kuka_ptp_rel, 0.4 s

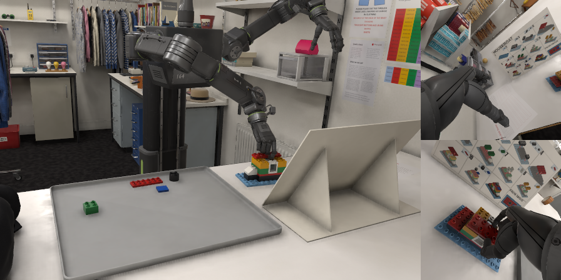R joints 93 6 -120 91 54 -68 117, 530 31 73, -3 7 -100, 96 -27 -4, 16, tips 14 20 91, 14 59 91, 5 38 53, -9 36 47, -18 35 43. L joints -17 124 36 108 103 -63 40, 499 299 424, 0 0 -100, -100 0 0, 81, tips 13 10 103, 18 -89 104, 3 -89 105, -11 -90 102, -24 -88 86. Torso joints 891. Base. Camera 1326 -808 471, -76 58 -29, 59 81 5

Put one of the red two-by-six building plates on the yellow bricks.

R: PTP_REL {A1 -0.08, A2 0.02, A3 -0.04, A4 -0.24, A5 0.01, A6 0.19, A7 -0.17}
R: GRIP(18.1)
R: SET_thumb({thumb_x -1.4, thumb_y -18.9, thumb_z 7.0})
R: SET_index({index_x -3.6, index_y 16.9, index_z 6.9})
L: PTP_REL {A1 -0.15, A2 0.15, A3 0.05, A4 -0.12, A5 0.05, A6 0.07, A7 0.00}
